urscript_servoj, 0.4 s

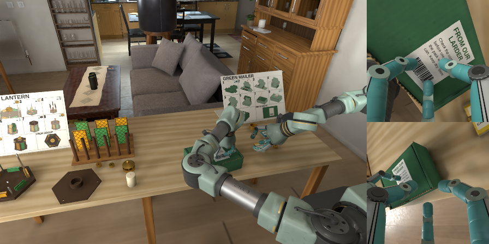R joints 110 12 -101 110 -136 75 58, 527 89 967, 56 32 -76, -66 -39 -64, 38, tips 0 -27 147, 23 13 147, -24 13 147. L joints 86 41 -78 95 -141 113 21, 583 234 891, 24 1 -97, 97 8 25, 38, tips 0 27 147, 23 -13 146, -24 -13 146. Torso joints 263. Base. Camera -149 623 1605, 80 -23 -56, -27 -96 1
servoj([1.9141, 0.2055, -1.7705, 1.9247, -2.3715, 1.3136, 1.0039]) # right
rq_move(187) # right
set_thumb([0.000, -0.027, 0.147]) # right
set_index([0.023, 0.013, 0.147]) # right
set_middle([-0.024, 0.013, 0.147]) # right
servoj([1.5053, 0.7137, -1.3555, 1.6637, -2.4601, 1.9647, 0.3598]) # left
rq_move(187) # left
set_thumb([0.000, 0.027, 0.147]) # left
set_index([0.023, -0.013, 0.146]) # left
set_middle([-0.024, -0.013, 0.146]) # left
set_torso([0.263])
set_base([0.000, 0.000, 0.0000])

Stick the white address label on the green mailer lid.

servoj([1.9152, 0.2051, -1.7704, 1.9264, -2.3724, 1.3152, 1.0053]) # right
set_index([0.024, 0.013, 0.147]) # right
servoj([1.5942, 0.7583, -1.3615, 1.6580, -2.4132, 2.0214, 0.2846]) # left
rq_move(184) # left
set_thumb([0.000, 0.028, 0.147]) # left
set_index([0.024, -0.014, 0.147]) # left
set_middle([-0.024, -0.014, 0.147]) # left
set_base([0.000, 0.000, -0.0004])
